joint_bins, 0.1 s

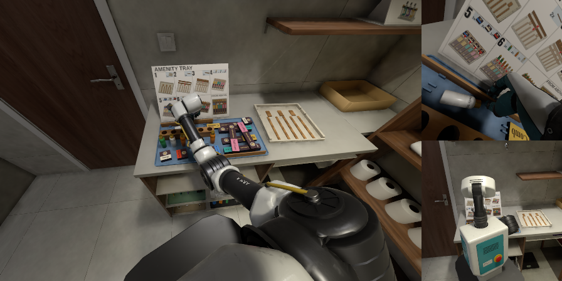R joints 45 1 66 -13 -74 23, 661 -285 31, 0 0 -100, 91 -40 0, 2, tips 15 38 124, 24 54 125, 7 55 125, -10 40 62, -21 40 56. Torso joints 332. Base. Head -32 47. Camera 83 -45 579, 55 -36 -76, -52 -85 2

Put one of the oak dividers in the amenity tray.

132 128 133 129 119 126 0 128 128 128 128 128 128 128 128 128 128 128 127 128 128 128 128 128 128 128 128 128
